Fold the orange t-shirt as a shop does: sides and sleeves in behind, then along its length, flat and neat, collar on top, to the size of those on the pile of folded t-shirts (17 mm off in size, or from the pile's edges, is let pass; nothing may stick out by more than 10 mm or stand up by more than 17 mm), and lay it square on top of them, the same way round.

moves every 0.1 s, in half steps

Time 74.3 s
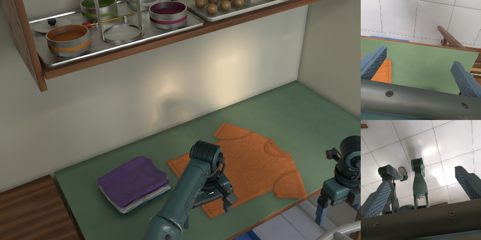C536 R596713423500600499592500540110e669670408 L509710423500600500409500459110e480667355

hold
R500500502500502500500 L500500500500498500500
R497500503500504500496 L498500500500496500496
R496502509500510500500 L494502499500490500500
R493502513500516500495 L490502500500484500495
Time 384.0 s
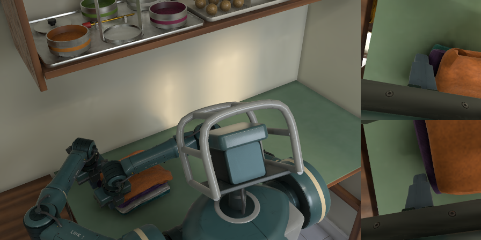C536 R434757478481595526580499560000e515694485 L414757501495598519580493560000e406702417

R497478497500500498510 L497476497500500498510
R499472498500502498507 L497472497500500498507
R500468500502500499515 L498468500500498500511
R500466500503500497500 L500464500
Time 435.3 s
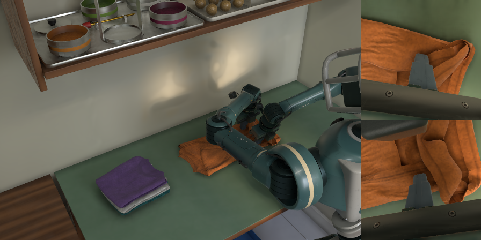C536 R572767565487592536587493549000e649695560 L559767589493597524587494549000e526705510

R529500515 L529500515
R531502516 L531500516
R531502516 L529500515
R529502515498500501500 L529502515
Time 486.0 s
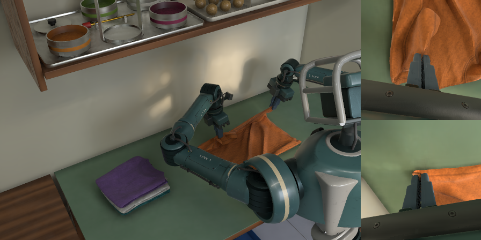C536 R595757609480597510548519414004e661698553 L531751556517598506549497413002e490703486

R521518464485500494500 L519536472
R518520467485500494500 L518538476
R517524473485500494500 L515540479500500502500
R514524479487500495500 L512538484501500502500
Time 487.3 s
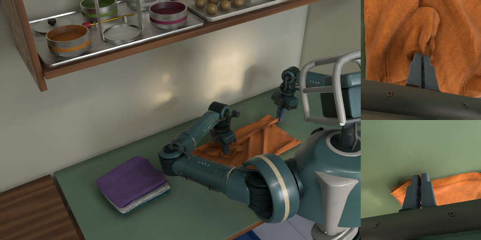C536 R601766600487599493549500413004e662702553 L536766549515599508549499413002e488710482

R500498500 L500494502502500500500
R500496502 L497488503
R497494503 L494478507502500500500
R497492503502500500500 L493470511502500500500
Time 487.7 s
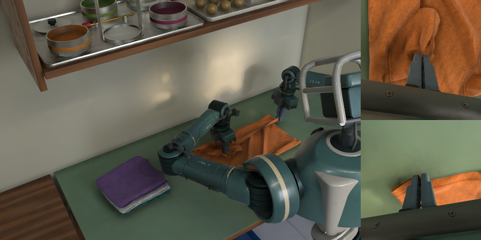C536 R601766600487599493549500413004e662702553 L536763550515598509549500413002e488709482

R497490505 L489462518504500501500
R496488507504500501500 L486458523503500503500
R494488509 L482456531505500503500
R493488511503500503500 L478458538505500503500
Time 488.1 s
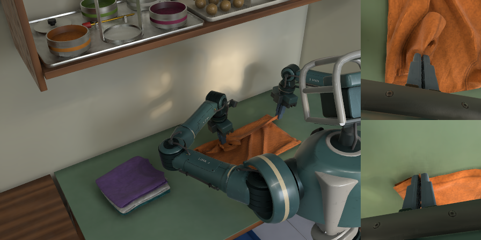C536 R600763602487599495549502413004e661701553 L533755555514598511549503413002e489705484

R491488512503500503500 L472462545505500503500
R493490513504502501500 L471466552505500503500
R491492512504502501500 L470476556508500502500
R492494515503500503500 L468488556506500501500
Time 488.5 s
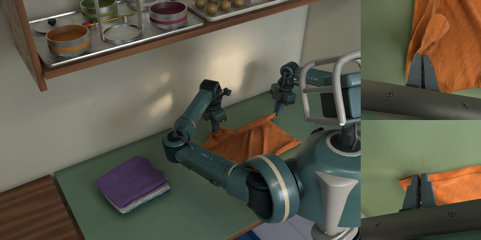C536 R598761604485599498548505413004e660700553 L527748565512598515549507413002e492701488

R490494516503500503500 L465498557505500503500
R490494514504500501500 L469506558507500504500
R490496514504500501500 L473514549507500504500
R492496515504500501500 L477520542505500503500
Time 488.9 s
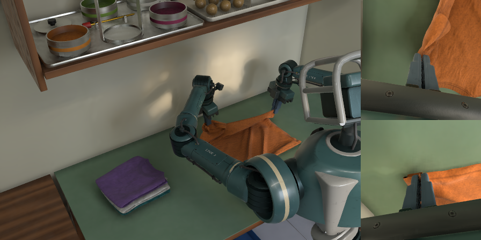C536 R596760607484599501548508413004e657700553 L520749576510598519548512413002e498701493

R493498511 L484526531
R496500509502500500500 L488528522504500501500
R497500505 L493522513504500501500
R499500504502500500500 L496514507
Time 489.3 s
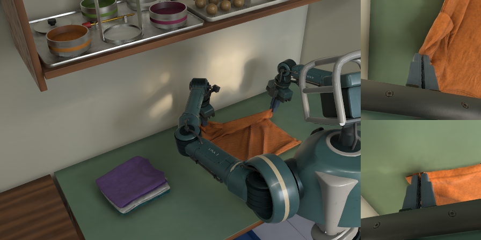C536 R595760609483599502548510413004e655700553 L517754581509597521548514413002e501703496

hold
hold
hold
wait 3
L500500498
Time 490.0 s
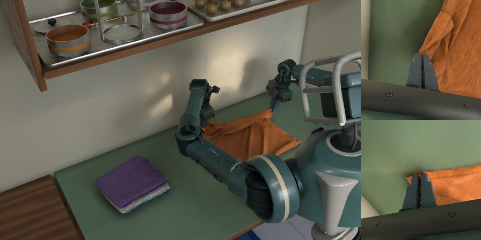C536 R595760609483599502548510413004e655700553 L517755582509597521548514413002e502703496

R500500498 L503498495
R503500495498500500500 L507496487
R504500493 L511492482498500500500
R506502491498500500500 L515492475496500499500
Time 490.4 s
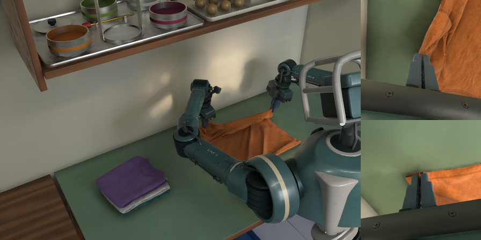C536 R595760609483599502548510413004e656700553 L518754579509597521548514413002e500703494

R507502489498500500500 L518492469496500499500
R509504488496500499500 L521496464497500497500
R507504487497500497500 L525498459495500497500
R510506486497500497500 L526504455495500497500
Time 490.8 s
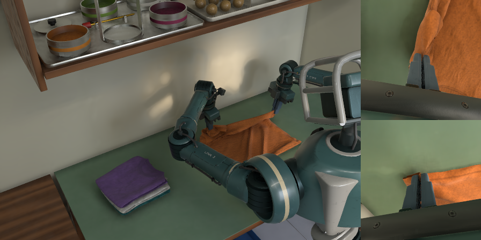C536 R597760606484599500548507413004e658700553 L523753572510598518548511413002e495703491

R510504486496500499500e513496499 L527506457495500497500
R509506488496500499500e513494497 L527508457494500499500
R507506489496500499500 L527508459494500499500e485498486
R507508489497500497500 L525516459495500497500
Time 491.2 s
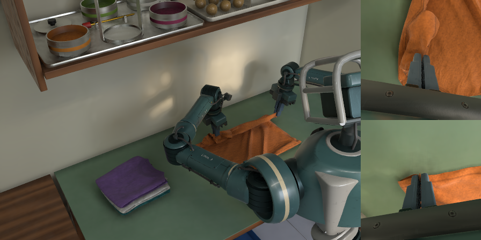C536 R599762604485599497549505413004e660700553 L529754563512598514549507413002e492704487

R507508489496500499500 L524520463495500497500
R507510489496500499500 L524528463
R506514491 L521530466496500499500
R504514491497500497500 L515532471495500497500
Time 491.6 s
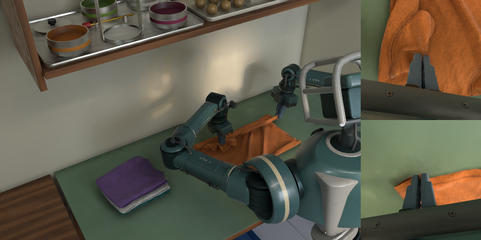C536 R600764601486599495548502413004e662701553 L534759556513598511549504413002e489706484

R504512493 L514530479
R503510495 L510526484497500497500
R503508497498500500500 L507520487
R502506499 L504514491498500500500
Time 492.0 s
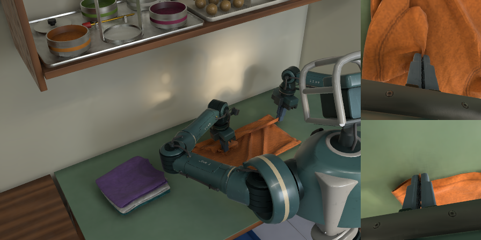C536 R601766600488599493548500413004e662701553 L536765552515598509549500413002e489709483

L501510494
hold
R500500498
hold
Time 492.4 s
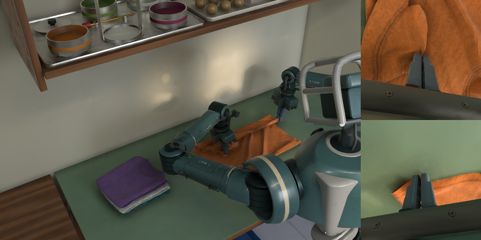C536 R601766600488599493548500413004e662702553 L536766551515598509549500413002e489710483

hold
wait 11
L500496502498500500500
L499488504496500499500
L498478508495500497500
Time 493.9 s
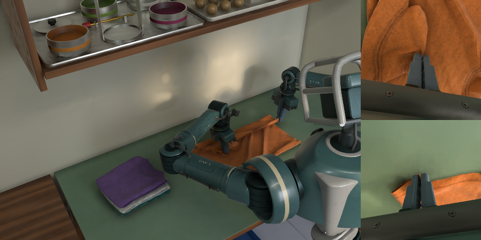C536 R601766600488599493548500413004e662702553 L536765551516599507549499413002e489709483

L498470510491500496500
L494464515489500495500
L491460518489500495500
L489462520489500493500
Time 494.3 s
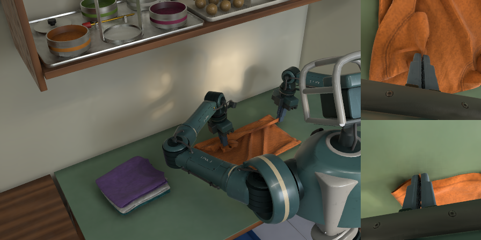C536 R601766600488599493548500413004e662702553 L535758554519598500549491413002e492706487

L489464520489500493500
L486470521489500495500
L486474521489500495500
L490482516493500496500
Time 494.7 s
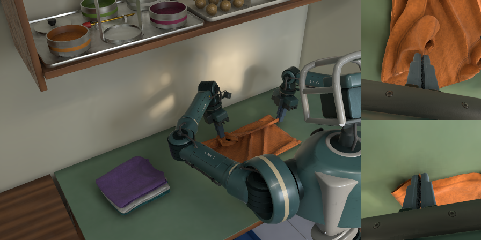C536 R601766600488599493548500413004e662702553 L532751559524597493548481414002e496703492

L493490511496500499500
L497496505498500500500
hold
L500500500
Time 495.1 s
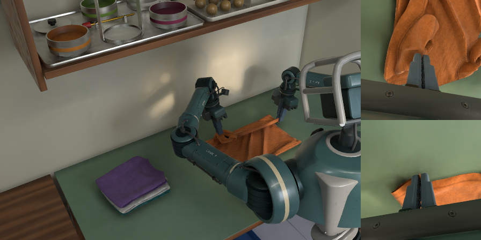C536 R601766600488599493548500413004e662702553 L531750560525596491548479415002e498702493

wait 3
L501500496498500500500
L504502493
L507506487496500499500
L508508483495500497500
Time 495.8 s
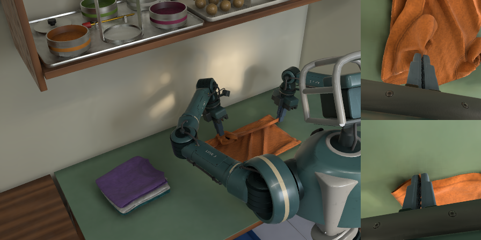C536 R601766600488599493548500413004e662702553 L532750558526596489547477415002e497702493

L512512478493500496500
L512518476491500496500
L514522477491500496500
L514526479491500496500
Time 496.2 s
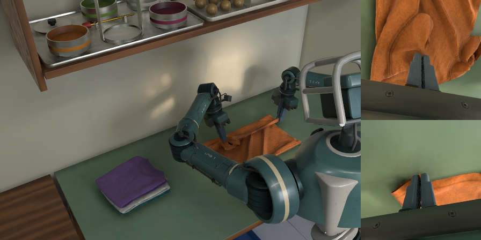C536 R601766600488599493548500413004e662702553 L535754554529594483547471416002e496705492

L510528484491500496500
L507532489489500493500
L503534495491500494500
L500534498493500496500
